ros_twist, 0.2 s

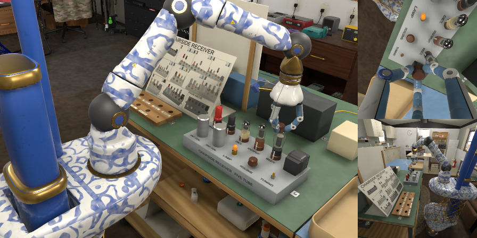R 468 -276 999, 1 0 -100, 100 0 1, 23, tips 0 -17 146, 19 11 146, -17 11 146. Base. Camera -355 -711 1528, 59 63 -51, 74 -67 3

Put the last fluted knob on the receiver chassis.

twist: {linear: {x: -0.128, y: -0.101, z: -0.025}, angular: {x: -0.02, y: 0.00, z: 0.67}}
gripper: {position: 0.009}
thumb: {thumb_x: 0.000, thumb_y: 0.000, thumb_z: 0.000}
index: {index_x: 0.000, index_y: 0.000, index_z: 0.000}
middle: {middle_x: 0.000, middle_y: 0.000, middle_z: 0.000}
cmd_vel: {linear: {x: 0.000, y: 0.000}, angular: {z: 0.00}}
